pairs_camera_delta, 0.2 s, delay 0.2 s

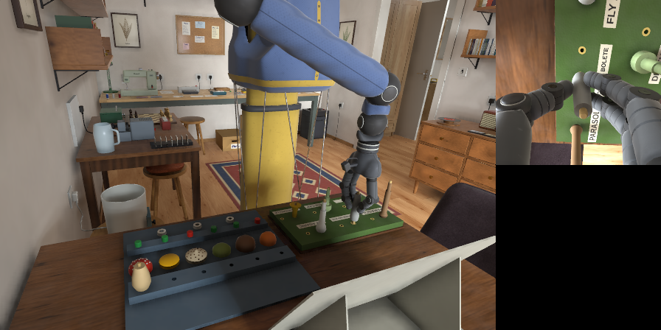R 341 124 932, -3 93 37, -38 -36 86, 13, tips 0 -17 177, 15 16 178, -15 21 178. Base. Camera 1293, 3 -93 -36

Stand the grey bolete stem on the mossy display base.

position x=+0 y=+7 z=+4 rotation rx=+0.0 ry=+0.0 rz=+0.0 grip=-13 thumb thumb_x=+0 thumb_y=+4 thumb_z=-1 index index_x=+0 index_y=-3 index_z=-1 middle middle_x=+0 middle_y=-4 middle_z=-1 | base forward=+0 left=+0 turn_left=+0.0
